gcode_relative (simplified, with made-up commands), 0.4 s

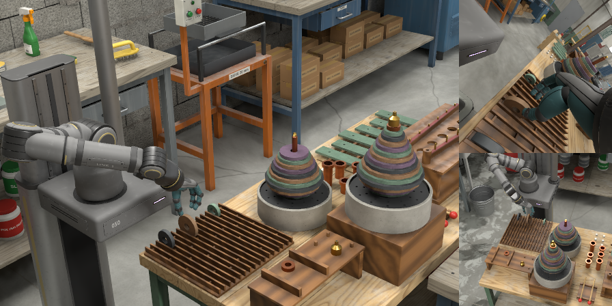R 322 86 98, 0 0 -100, 0 100 0, 31, tips 13 17 105, 18 61 105, 3 61 105. Base. Camera 1501 -949 1089, -62 63 -47, 73 68 -4

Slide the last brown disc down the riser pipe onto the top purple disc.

G91 G1 X1.1 Y0.3 Z-19.0 A0.0 B0.0 C0.0 S20.9
M100 (thumb) -0.2 5.1 0.0
M100 (index) 0.3 -5.5 0.5
M100 (middle) 0.2 -5.6 -0.1
